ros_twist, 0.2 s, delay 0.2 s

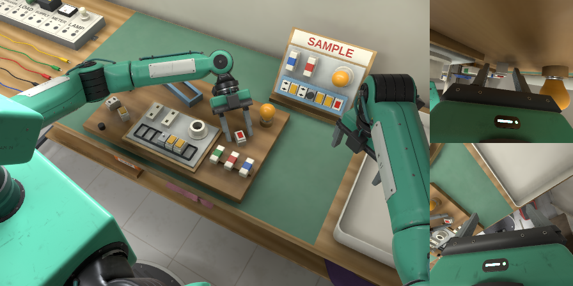R 604 -361 218, 0 1 -100, -28 -96 -1, 110. L 605 -41 45, -43 -66 -62, 84 -55 0, 54. Camera 68 -448 942, 43 40 -81, 64 -77 -4

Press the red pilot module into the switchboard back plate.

right_twist: {linear: {x: 0.000, y: 0.000, z: 0.000}, angular: {x: 0.00, y: 0.00, z: 0.00}}
right_gripper: {position: 0.110}
left_twist: {linear: {x: 0.000, y: -0.004, z: 0.050}, angular: {x: 0.34, y: -0.22, z: 0.00}}
left_gripper: {position: 0.054}
